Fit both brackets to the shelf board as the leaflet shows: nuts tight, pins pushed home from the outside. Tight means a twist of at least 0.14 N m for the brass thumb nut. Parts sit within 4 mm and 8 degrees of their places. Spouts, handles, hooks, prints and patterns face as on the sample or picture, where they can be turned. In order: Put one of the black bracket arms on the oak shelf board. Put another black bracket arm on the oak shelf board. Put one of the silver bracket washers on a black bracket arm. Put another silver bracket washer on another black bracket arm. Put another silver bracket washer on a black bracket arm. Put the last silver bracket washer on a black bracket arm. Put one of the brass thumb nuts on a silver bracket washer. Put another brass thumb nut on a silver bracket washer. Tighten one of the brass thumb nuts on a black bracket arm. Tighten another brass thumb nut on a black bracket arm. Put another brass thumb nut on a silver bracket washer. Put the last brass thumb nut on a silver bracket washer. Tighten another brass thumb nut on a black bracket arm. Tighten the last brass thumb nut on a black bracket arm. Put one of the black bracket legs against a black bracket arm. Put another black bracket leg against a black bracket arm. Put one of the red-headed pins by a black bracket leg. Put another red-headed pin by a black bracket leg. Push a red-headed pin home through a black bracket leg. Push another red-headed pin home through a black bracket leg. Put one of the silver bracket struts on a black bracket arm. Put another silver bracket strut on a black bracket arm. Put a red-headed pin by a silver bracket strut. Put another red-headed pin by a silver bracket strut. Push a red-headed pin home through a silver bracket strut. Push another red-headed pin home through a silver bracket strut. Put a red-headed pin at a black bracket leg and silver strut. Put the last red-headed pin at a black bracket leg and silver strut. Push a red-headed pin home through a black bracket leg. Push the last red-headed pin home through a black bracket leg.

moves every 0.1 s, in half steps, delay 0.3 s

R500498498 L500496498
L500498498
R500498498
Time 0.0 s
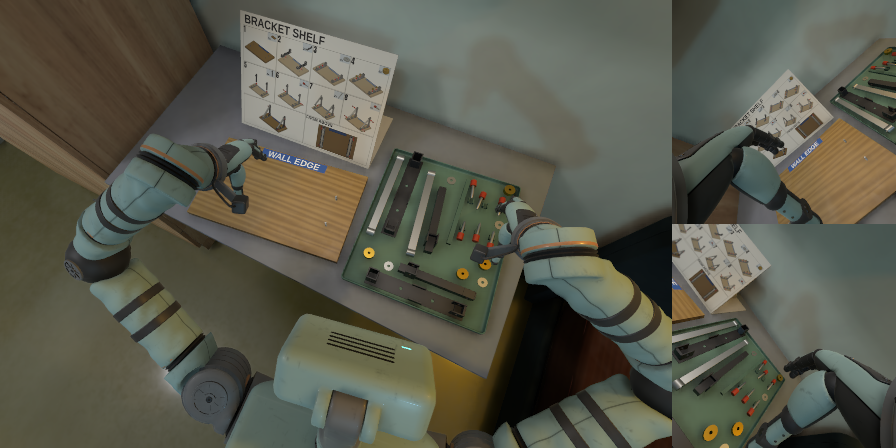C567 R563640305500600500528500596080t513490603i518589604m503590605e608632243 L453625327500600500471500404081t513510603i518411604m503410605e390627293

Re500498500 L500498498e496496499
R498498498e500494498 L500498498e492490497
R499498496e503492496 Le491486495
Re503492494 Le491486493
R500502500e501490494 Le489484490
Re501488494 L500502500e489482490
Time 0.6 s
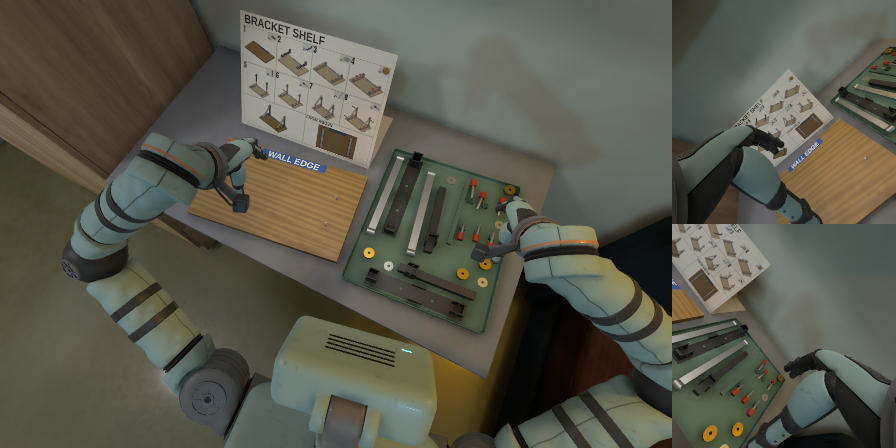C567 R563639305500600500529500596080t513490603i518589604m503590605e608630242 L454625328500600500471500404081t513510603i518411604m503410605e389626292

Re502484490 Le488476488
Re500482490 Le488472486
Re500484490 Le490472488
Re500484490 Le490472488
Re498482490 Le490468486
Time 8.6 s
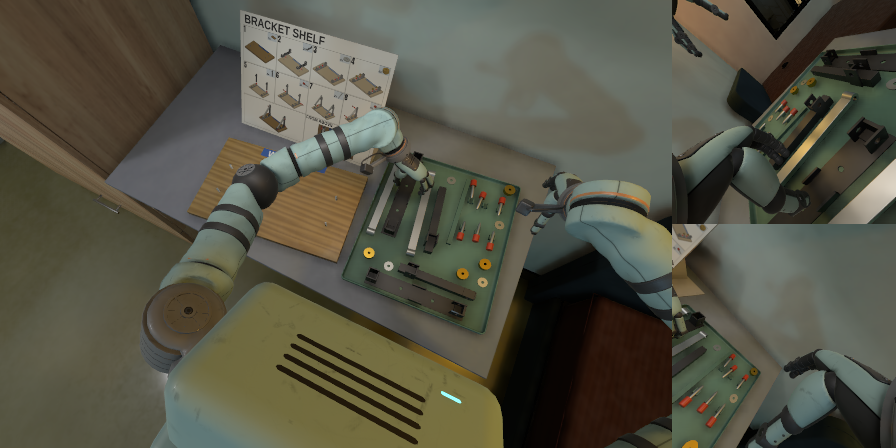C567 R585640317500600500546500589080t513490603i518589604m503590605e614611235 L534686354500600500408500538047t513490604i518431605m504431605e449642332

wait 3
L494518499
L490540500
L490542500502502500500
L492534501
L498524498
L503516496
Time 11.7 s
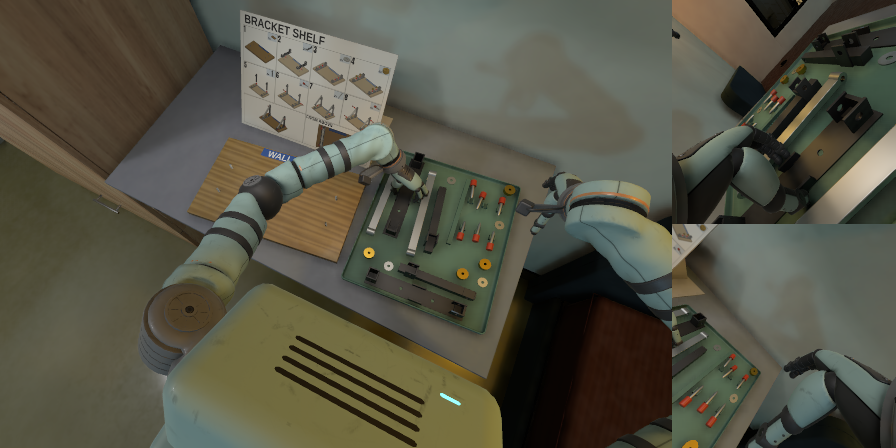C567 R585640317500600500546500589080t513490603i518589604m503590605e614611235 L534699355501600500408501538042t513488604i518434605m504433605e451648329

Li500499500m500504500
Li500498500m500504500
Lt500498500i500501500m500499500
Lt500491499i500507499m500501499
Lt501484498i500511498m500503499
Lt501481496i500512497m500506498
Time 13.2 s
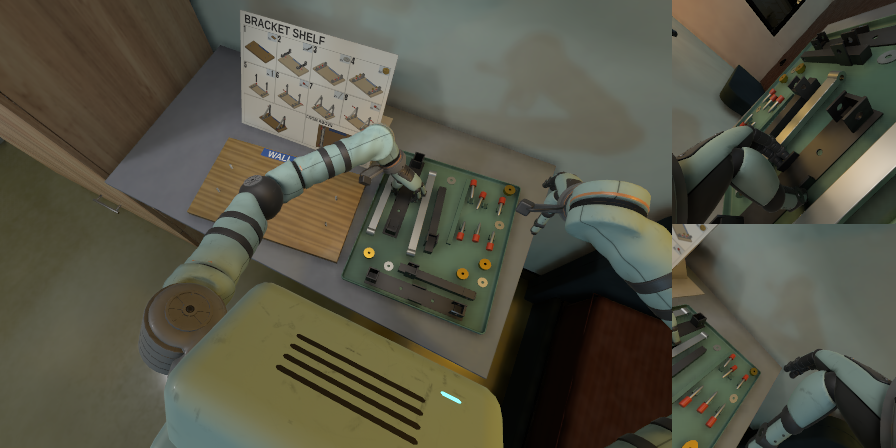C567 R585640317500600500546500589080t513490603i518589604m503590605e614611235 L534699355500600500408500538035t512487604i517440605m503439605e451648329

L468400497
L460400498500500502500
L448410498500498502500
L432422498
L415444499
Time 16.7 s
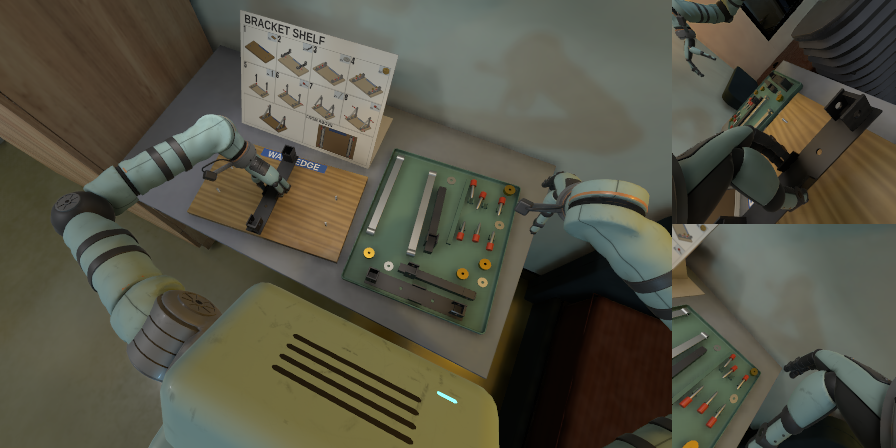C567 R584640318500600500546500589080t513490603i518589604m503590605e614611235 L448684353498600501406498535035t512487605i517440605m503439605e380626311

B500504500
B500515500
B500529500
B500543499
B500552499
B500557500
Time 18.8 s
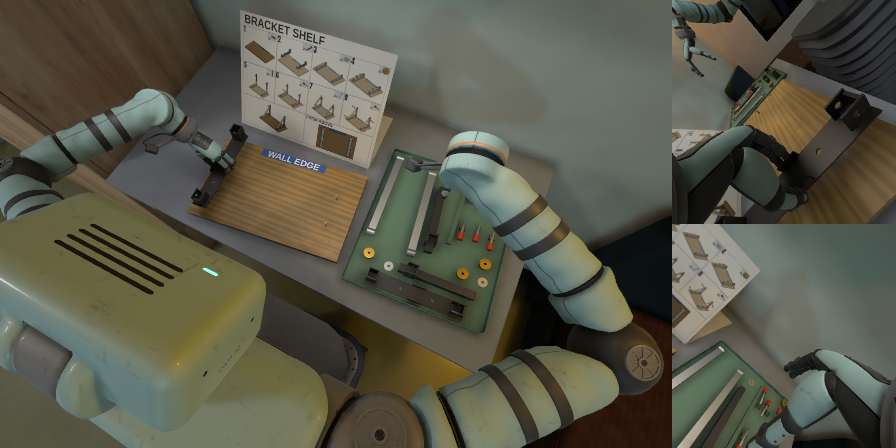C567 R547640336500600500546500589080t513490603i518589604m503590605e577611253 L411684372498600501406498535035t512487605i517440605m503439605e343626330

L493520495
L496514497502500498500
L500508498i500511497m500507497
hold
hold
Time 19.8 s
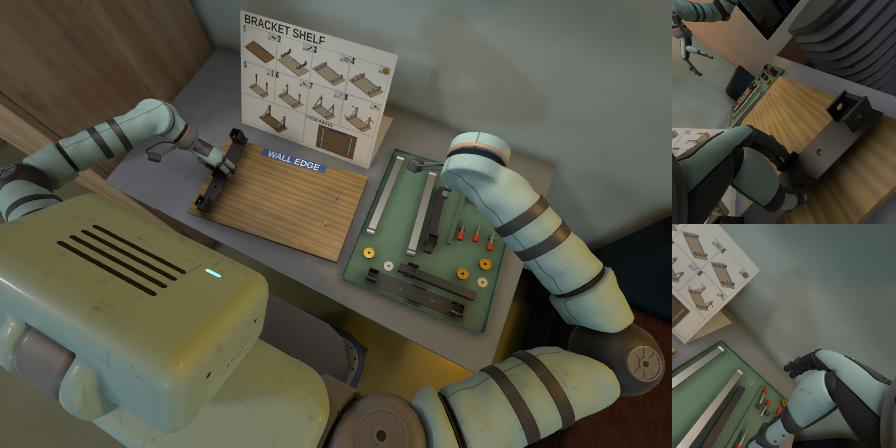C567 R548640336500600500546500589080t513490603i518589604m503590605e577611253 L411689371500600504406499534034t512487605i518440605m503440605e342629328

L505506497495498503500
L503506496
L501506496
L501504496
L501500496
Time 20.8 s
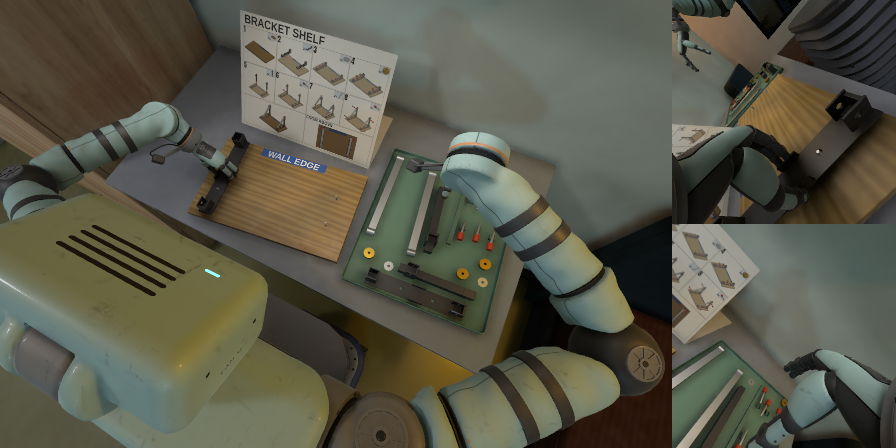C567 R548640336500600500546500589080t513490603i518589604m503590605e577611253 L411692371499600502406499533034t512487605i518440605m503440605e343631328

L500508498
L500518498502502500500
L500514498
L501504496502500500500
hold
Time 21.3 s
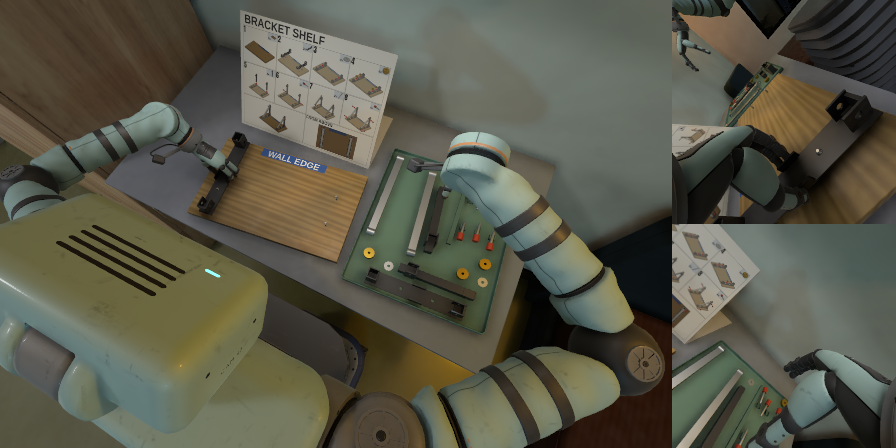C567 R548640336500600500546500589080t513490603i518589604m503590605e577611253 L411693371499600502406499533034t512487605i518440605m503440605e343632328

Lt501481496i500510498m501506499
L500498498
hold
hold
L500500498t501486498i499508499m500505499
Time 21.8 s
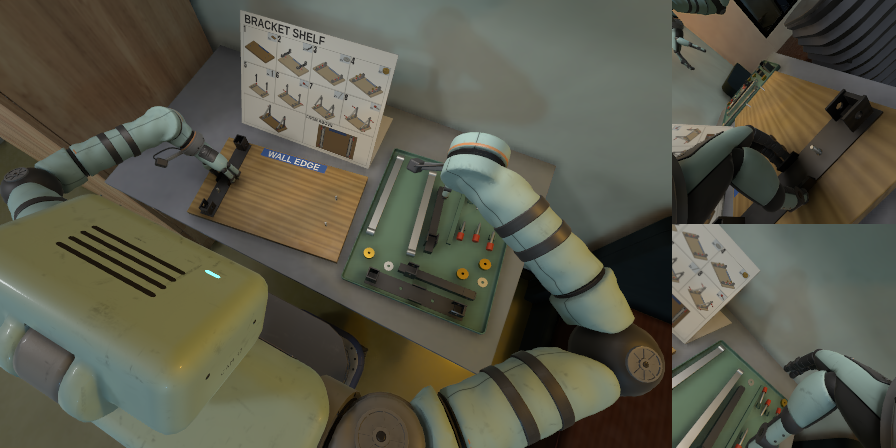C567 R548640336500600500546500589080t513490603i518589604m503590605e577611253 L411696371499600503406498534034t512487605i518440605m503440605e344633328

Lt500495500i500503500m500502500
Lt500501500i500499500m500499500
Lt500501500i500499500
Lt500501500i500498500m500498500
Lt500502500i500497500m500497500
Lt500505500i500492500m500493500
Lt500507500i500487500m500491500
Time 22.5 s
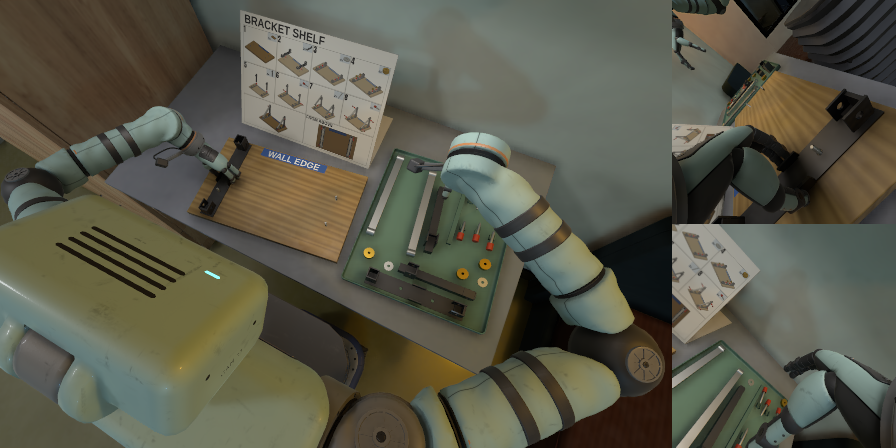C567 R548640336500600500546500589080t513490603i518589604m503590605e577611253 L411696371499600503406498534038t512489605i518439605m504438605e344633328

Lt500504500i500487499
Lt500501500i500490499
R501498496500498500500t500502501i500498501m500497500 Li500497500
R498504490500484500500t500508501i500492501m500492500 L500494498i500502500m499499500
R495512483500470500500t500511501i500489501m500488500 L500492498i500504501m499498500
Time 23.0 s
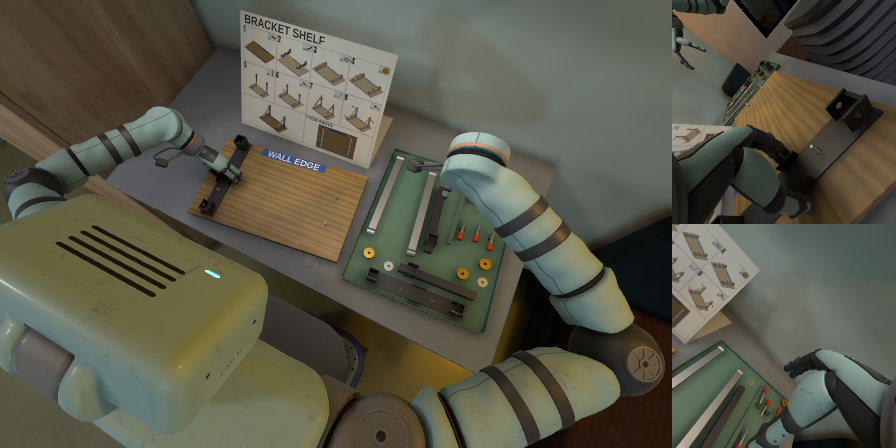C567 R548640336500600500546500589080t513490603i518589604m503590605e577611253 L411696371499600503406498534054t512495605i518427605m504430605e344633328

R495516479500464500500t500512500i500488500m500488500 L501490496m500499500
R495516477500464500500t500504501i500499500m500499500 L501490496
R495516477500464500500t501518500i500490501m500494500 L500490498
R495516479500464502500t500504500i500496500m500496500 L500490498
R495516481500464502500t500513499i500491500 L500490498
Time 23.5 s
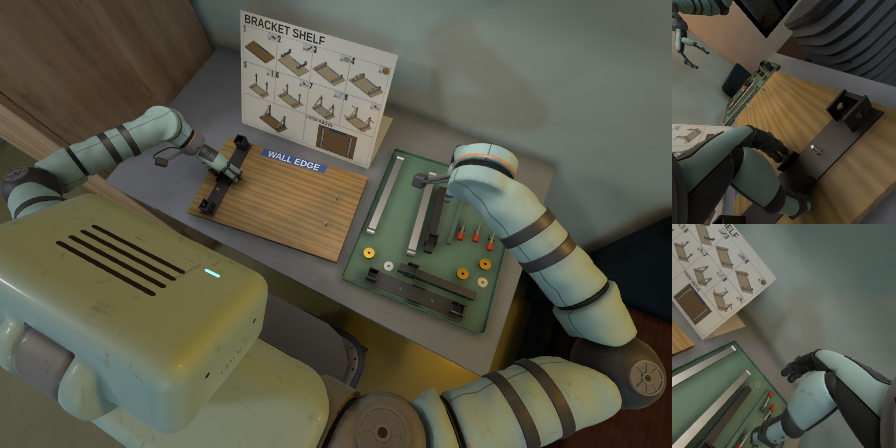C567 R547642333500600499529500596065t513500605i518578606m503578605e579614249 L411695371499600503406498534055t512494605i518427606m503427605e344633328

R495516481500462500500t499495499i500504499 L500488498
R493514479500462500500i500502500 L500488498
R493514479500464500500 L498488498
R495516479500464500500t500497500 L498488498
R495516479500462500500 L500488498
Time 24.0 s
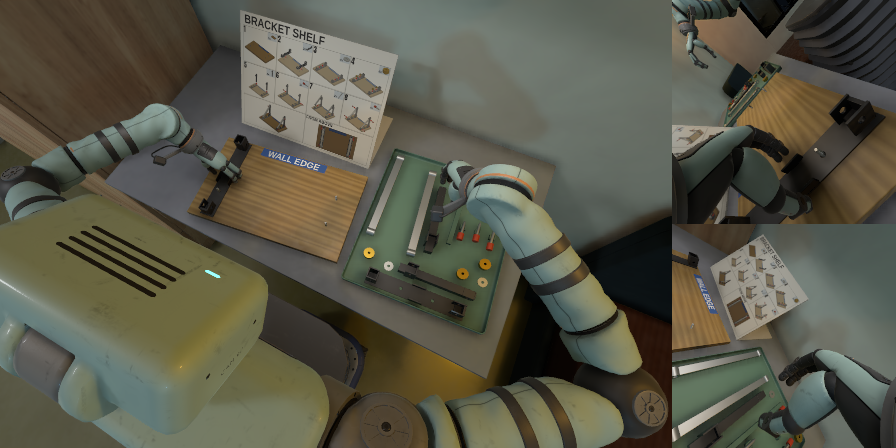C567 R546647328500600499494501600047t513512605i518570606m503573605e580619241 L411693371499600503406498534054t512494605i518427606m504427605e343631328

R495516479500462502500 L500488498
R495516481500464502500 L500488498
R493516481500464500500 L500490498
R493514479500464500500 L500490498
R493516479500462500500 L498490498
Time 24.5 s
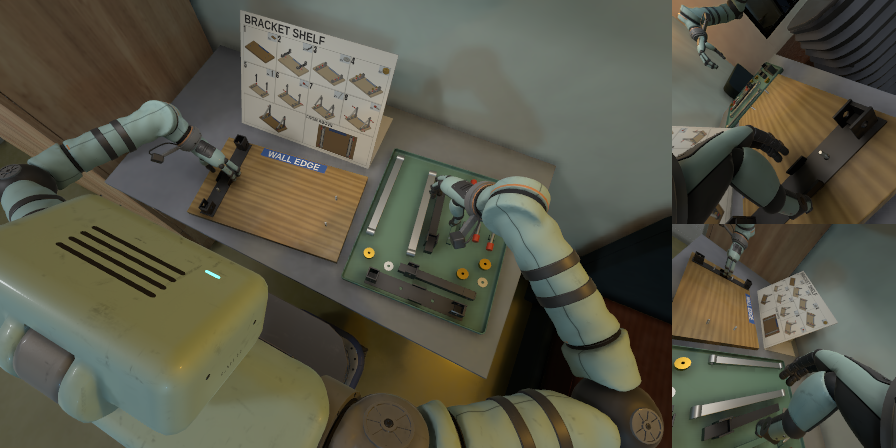C567 R544652323500600500460500591055t512506604i518573606m503573605e581624236 L411691371499600503406498534054t512494605i518427606m504427605e343630328

R495516479500462500500e495524505 L498490498
R495516479500464500500 L500490498
R495516481500464500500 L500490498
R493516481500462500500 L498490498
R493514479500462500500 L498492498
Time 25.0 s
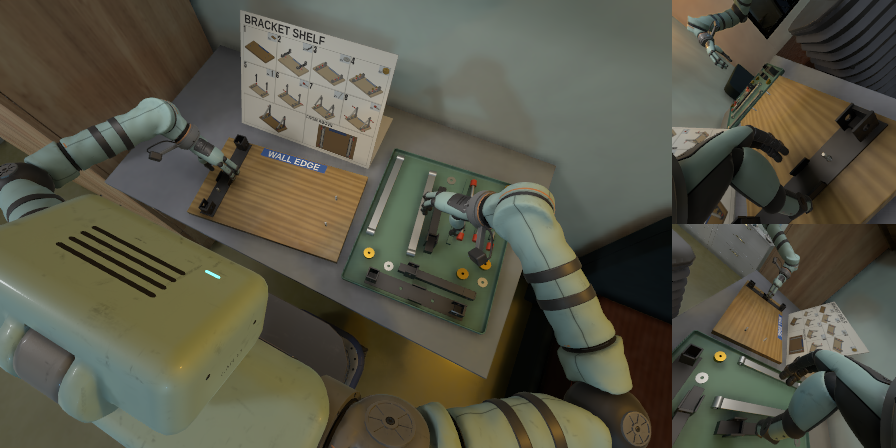C567 R542657318500600500430500572055t512506604i518573606m503573605e580629235 L411689371499600503406498534054t512494605i518427606m504427605e343629328

R495514479500464500500 L500492498
R495516479498464500500 L500492498
R493516479498464500500 L500492498
R493516481500464500500 L500492498
R495514481500464500500
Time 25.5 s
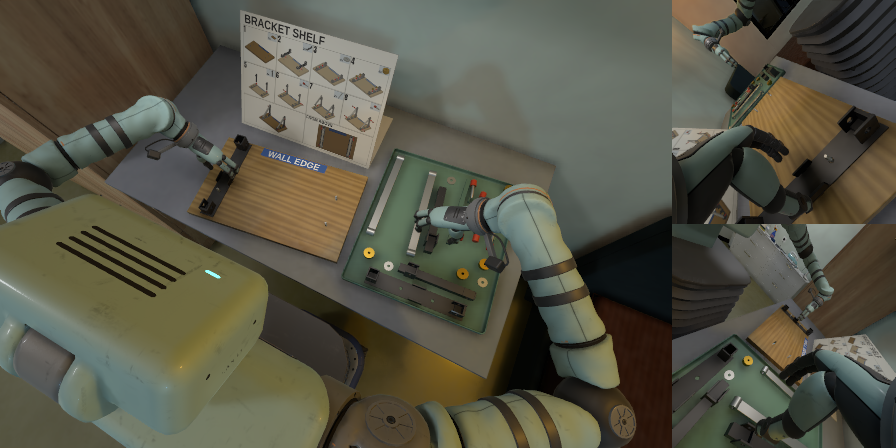C567 R541662313500600500410499543055t512506604i518573606m503573605e579633236 L411687371499600503406498534054t512494605i518427606m504427605e343627328

R493514479500464498500 L500494498
R493516479500464498500 L498494498
R495516479500462500500 L499494496
R495514481500462500500 L501494496
R493514481500464500500 L500494498
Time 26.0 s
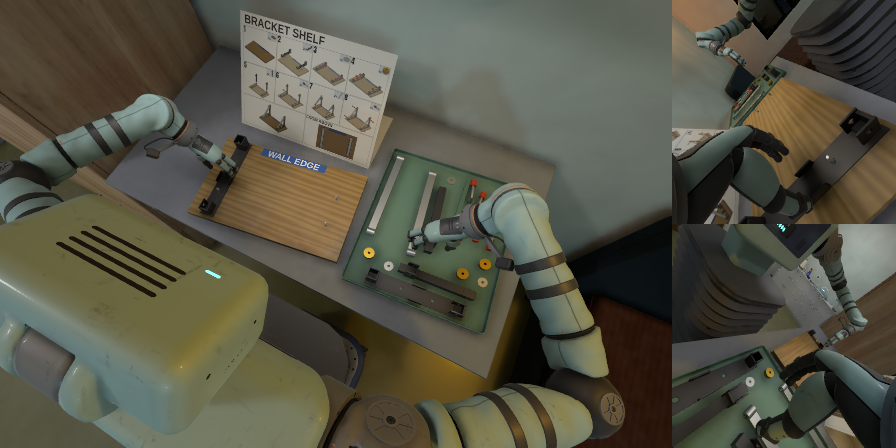C567 R539667308500600500400500510055t512506604i518573606m503573605e578635239 L411686371499600503406498534054t512494605i518427606m504427605e342627328

R493516479498464500500
R495516479498464500500 L500494498
R495516479500464500500
R493516479500464500500
R493516479500464500500
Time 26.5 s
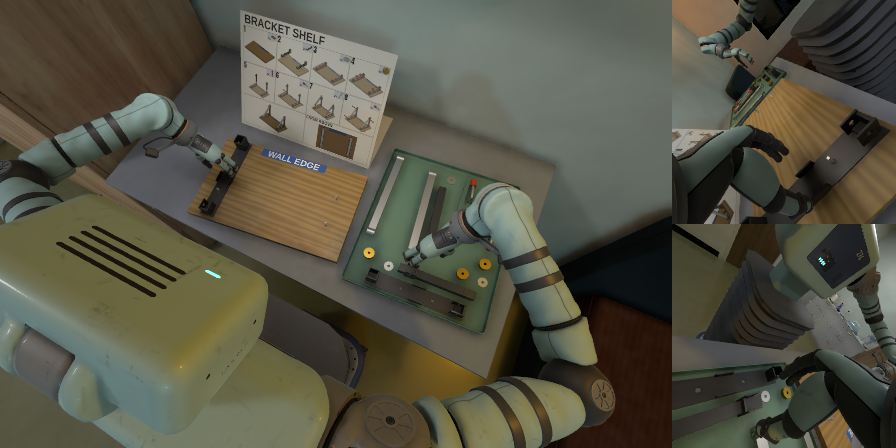C567 R538672303500600500403500475055t512506604i518573606m503573605e577636242 L411686371499600503406498534054t512494605i518427606m504427605e342626328

R493514481500462500500 L498496498
R493514481500462500500
R495516479500464500500 L500496498
R495516479500464500500
R495514479500464500500
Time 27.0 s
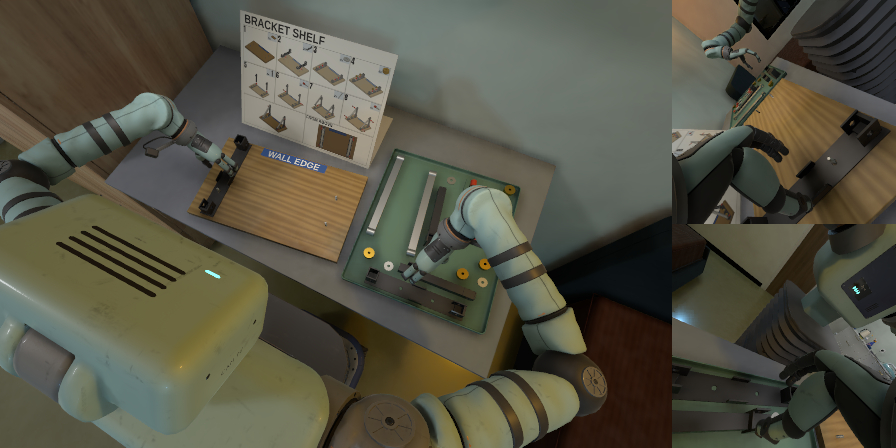C567 R536677298500600500418500443055t512506604i518573606m503573605e576637245 L411685371499600503406498534054t512494605i518427606m504427605e342626328

R493514479500464498500e500490514
R493516481500464500500e502482516
R495514483500466500500e500488514
R497510483500472500500e498492512
R498506488500482500500e499490508
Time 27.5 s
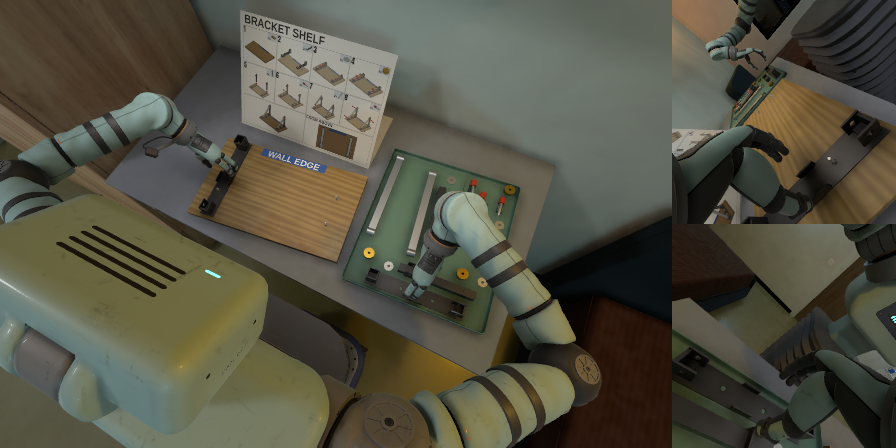C567 R535682293500600500443500418055t512506604i518573606m503573605e575637248 L411685371499600503406498534054t512494605i518427606m504427605e342626328

R499502492500492500500e499492506
Re499496504
R500498498500500500500 L500496498
hold
hold
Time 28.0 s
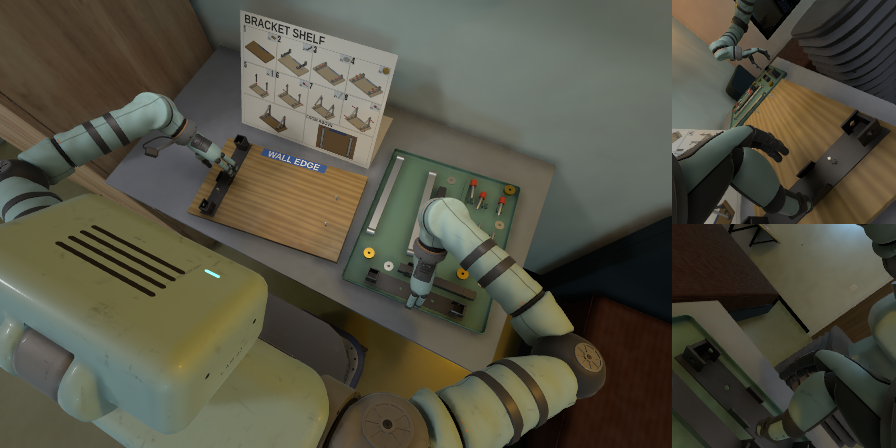C567 R534685289500600500462500407055t512506604i518573606m503573605e575634251 L411685371499600503406498534054t512494605i518427606m504427605e342626328

hold
hold
hold
R501496496
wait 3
Rt500504500i500497500m500496500
hold
hold
Rt500503500
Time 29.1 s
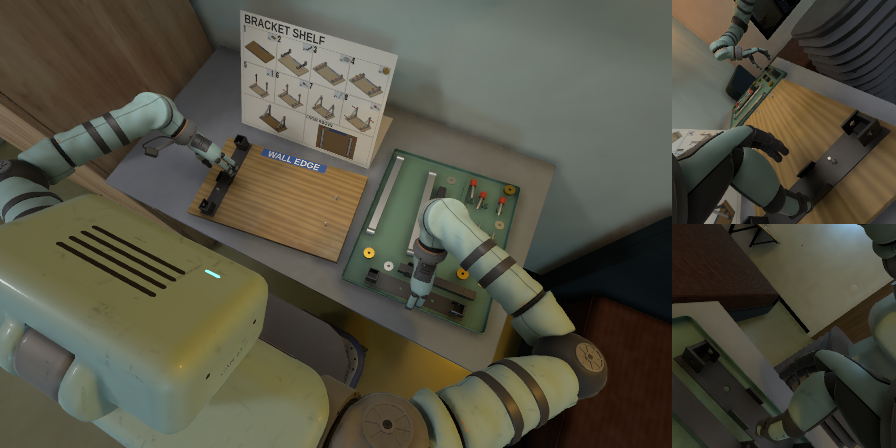C567 R534685289500600500462500407055t512506604i518573606m503573605e576633251 L411685371499600503406498534054t512494605i518427606m504427605e342626328

Rt501512499i500493499m500496499
Rt500501500i500501500m500499500
Rt500498500i500500499
Ri500502500
hold
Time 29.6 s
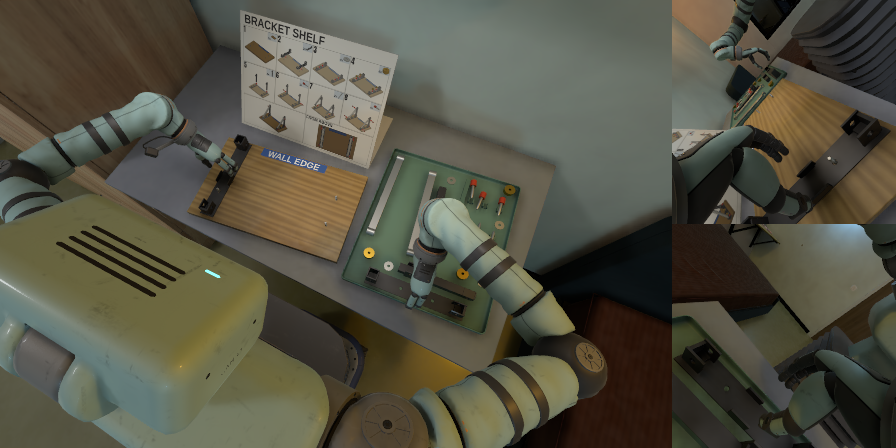C567 R534685289500600500462500407040t513514604i518567605m504568605e576633251 L411685371499600503406498534054t512494605i518427606m504427605e342626328

hold
B500496500
B500484500
B499468500
R509500491 B499456501
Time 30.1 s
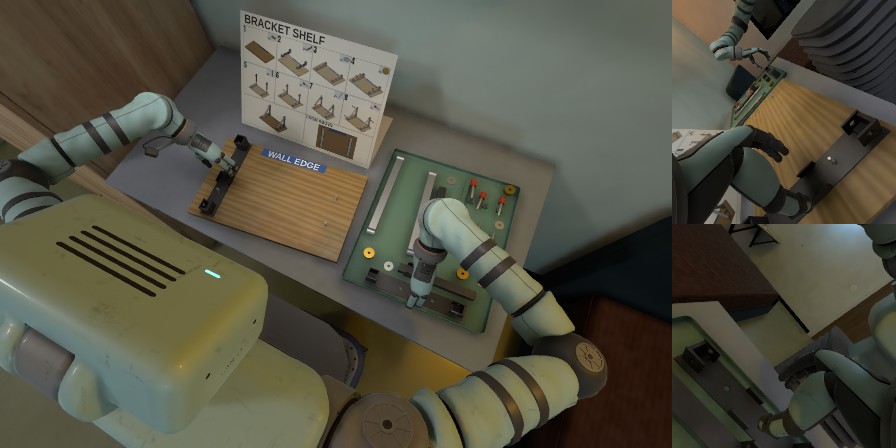C567 R534685289500600500462500407046t513510604i518569605m504568605e576633251 L411685371499600503406498534054t512494605i518427606m504427605e342626328

B499450501
B499450500
B499458500
L490502502 B499471500
hold
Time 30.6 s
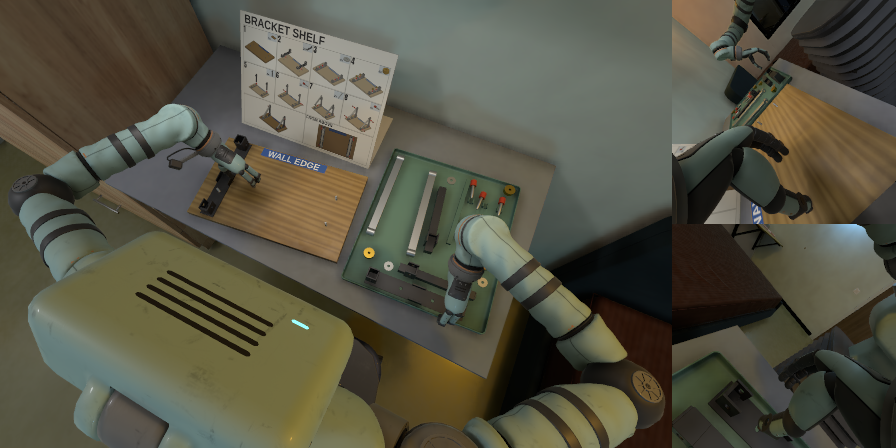C567 R552685279500600500462500407046t513510604i518569605m504568605e592633242 L430684361498600503406497534054t512494605i518427606m504427605e358626320

hold
hold
hold
hold
hold
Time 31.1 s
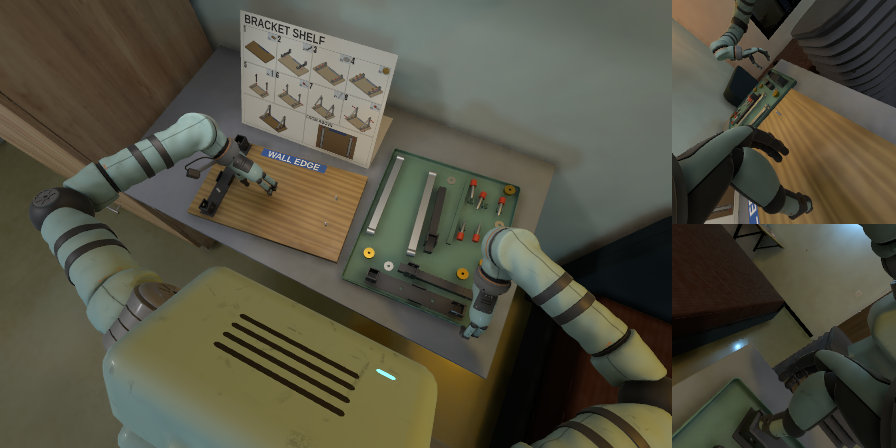C567 R560685275500600500462500407046t513510604i518569605m504568605e602633237 L437685356499600503406498534054t512494605i518427606m504427605e369626313

hold
hold
hold
R476498512
R453500527
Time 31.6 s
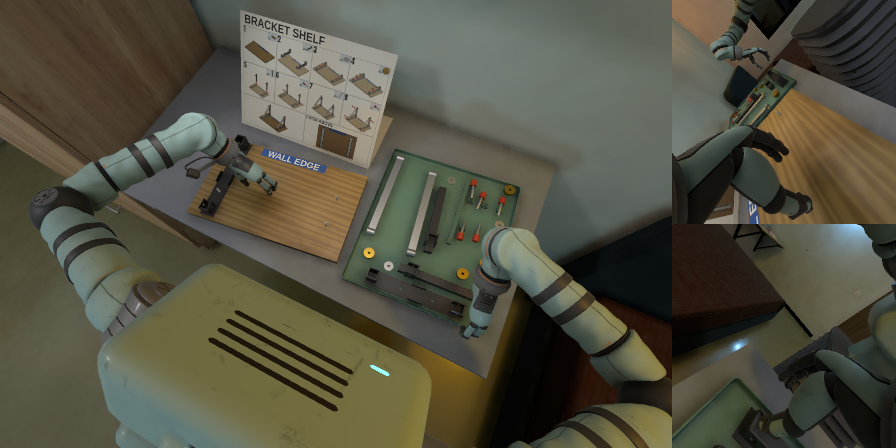C567 R561685274500600500462500407046t513510604i518569605m504568605e602633236 L438685356499600503406498534054t512494605i518427606m504427605e369626313

R435500539
R425500543
R427500541502502500500
R438498537
R456498526
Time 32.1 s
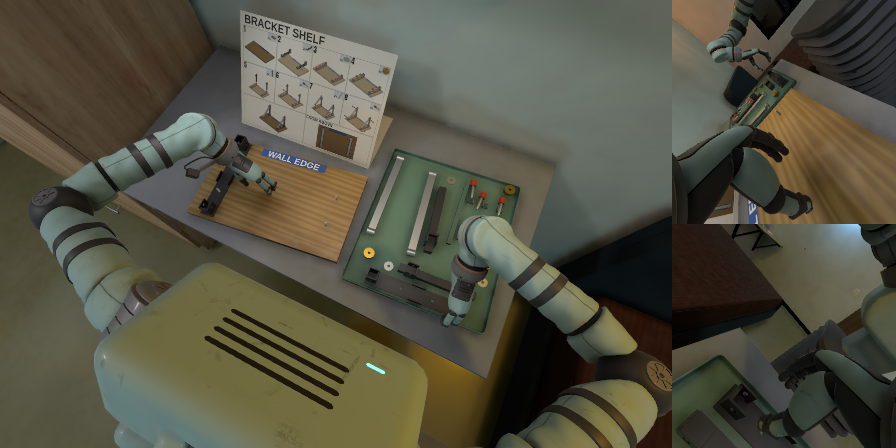C567 R549686281500600499462499407046t513510604i518569605m504568605e598635245 L438685356499600503406498534054t512494605i518427606m504427605e369626313

R472498514
R487498506
R496498501
hold
hold
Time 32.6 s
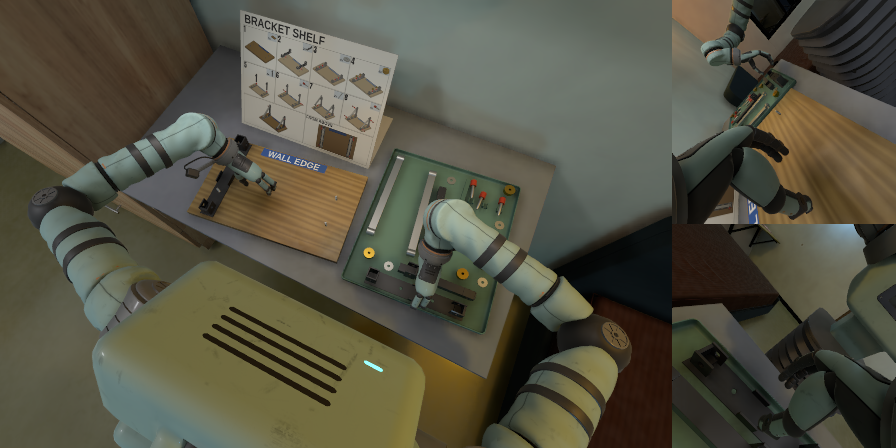C567 R536686289500600500462500408046t513510604i518569605m504568605e589638257 L438685356499600503406498534054t512494605i518427606m504427605e369626313

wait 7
R500522498e490526497
R498546498
R496546497
R498534500
R501520504
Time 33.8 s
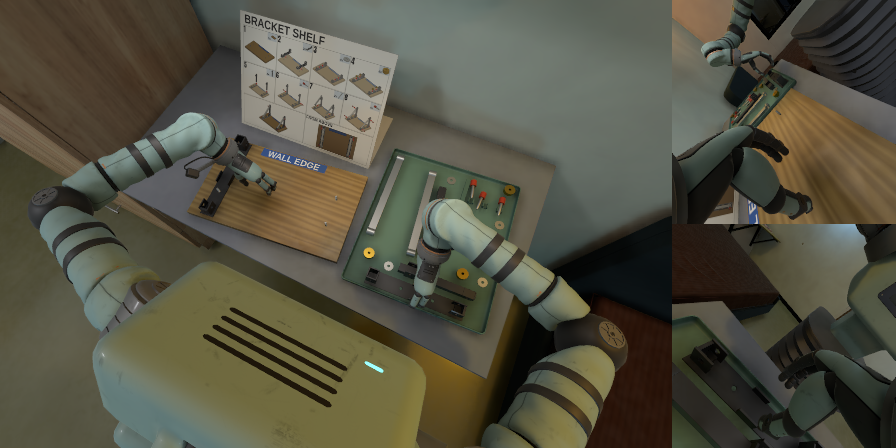C567 R536688290500600500461500408046t513510604i518569605m504568605e588640258 L438685356499600503406498534054t512494605i518427606m504427605e369626313

R507508509
R508500511
R506496513
R503490507
R502484500
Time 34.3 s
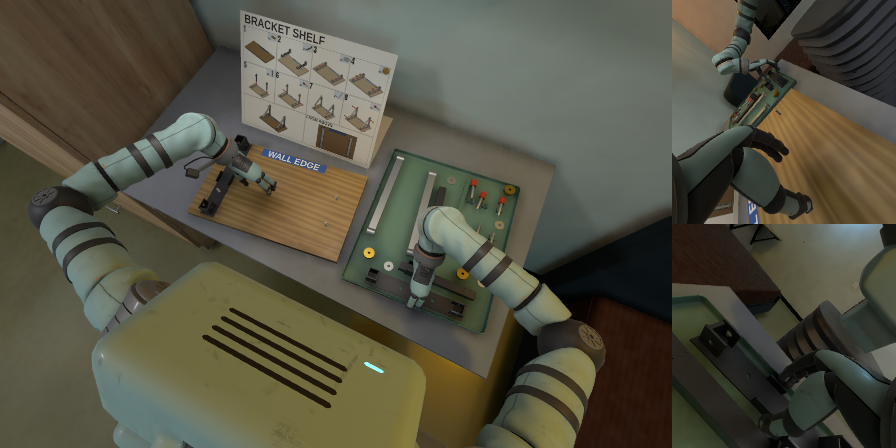C567 R536697291500600500461500408045t513511604i518569605m504569605e585646257 L438685356499600503406498534054t512494605i518427606m504427605e369626313

hold
R501494496
hold
R500496498
hold
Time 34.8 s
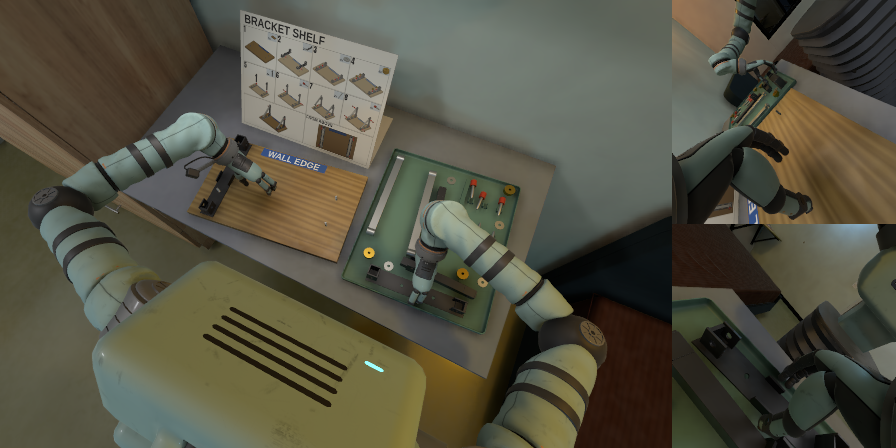C567 R536695293500600500461500408046t513510604i518569605m504569605e585645258 L438685356499600503406498534054t512494605i518427606m504427605e369626313

hold
hold
R499512494
R496524489500502502500
R497520491
R501508496
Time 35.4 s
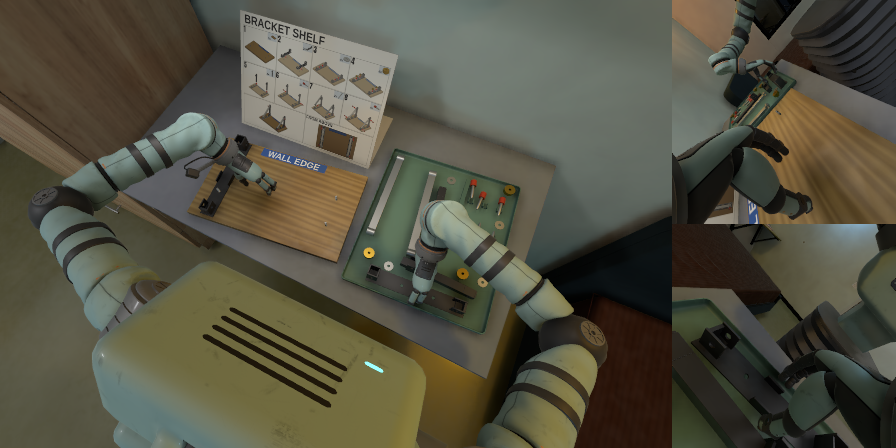C567 R536695293500600500461500408046t513510604i518569605m504569605e585644258 L438685356499600503406498534054t512494605i518427606m504427605e369626313

R500502498
hold
hold
Rt500504500i500497500m500498500
Rt500506500i500495500m500495500
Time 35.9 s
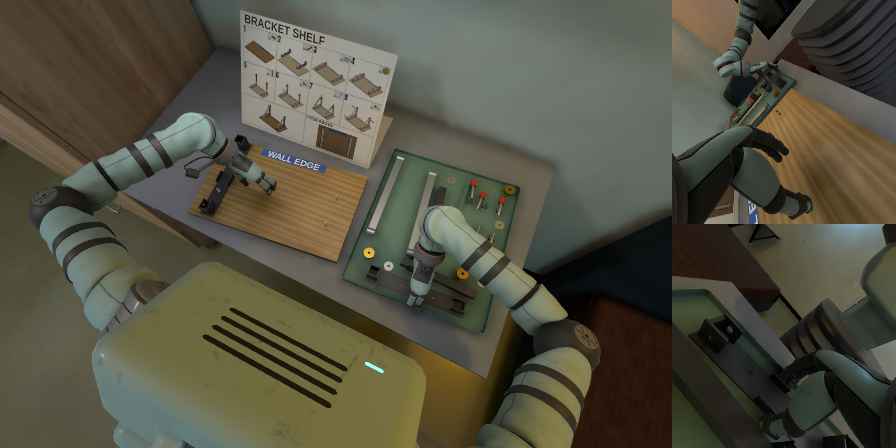C567 R536699292499600500461499408045t513510604i518569605m504568605e584648257 L438685356499600503406498534054t512494605i518427606m504427605e369626313

Ri500495500
Rt500505500i500495500m499500500
Rt500499500i500495500m500501500
Rt500502500i500498500m500499500
Rt501509498i500495499m500495499
Rt501517497i500491498m500493499
Rt501519496i500490498
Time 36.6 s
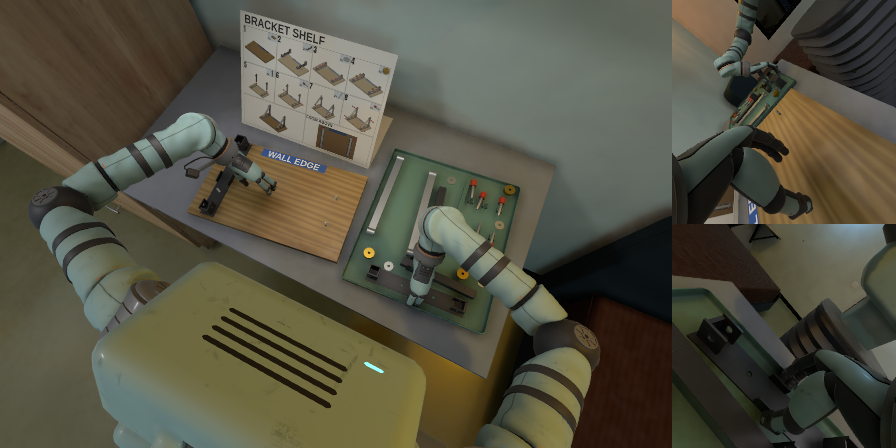C567 R536699292499600500461500408037t513514605i518564606m503565605e584648257 L438685356499600503406498534054t512494605i518427606m504427605e369626313

Rt501519496i499488498m500493499
hold
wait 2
R500470498
R500442498
R500416498
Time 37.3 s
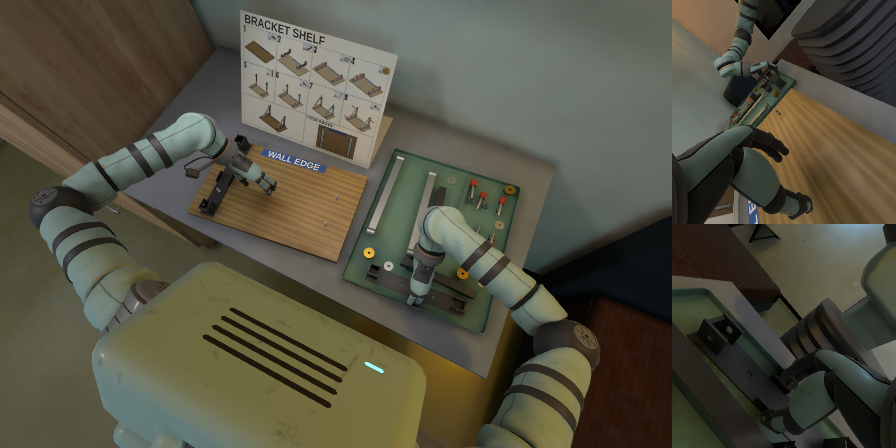C567 R536699292499600500461500408034t512516604i517562605m503563605e584648257 L438685356499600503406498534054t512494605i518427606m504427605e369626313

R498402498500504500500
R489408508500512500500e507444517
R479426521500520500500
R469456532500528500500
R459482540500534500500
